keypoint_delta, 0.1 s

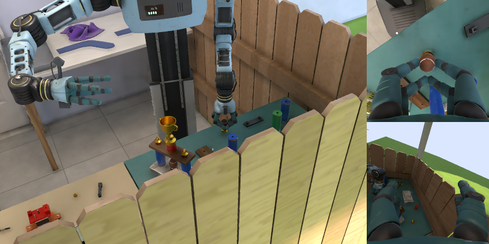R -270 538 843, 100 7 -2, 0 -35 -94, 112, tips 19 -66 131, 19 66 131, -19 66 131, -19 -66 131. L 100 967 1178, 0 100 -1, 100 0 -4, 24, tips 19 19 130, 19 -21 131, -19 -5 125, -19 5 125. Base. Camera 1035, -5 62 78, 100 8 0

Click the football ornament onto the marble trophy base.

R500500500 L530463475485500496516500504t500478490i500537480m500518489r500482489 B500500500
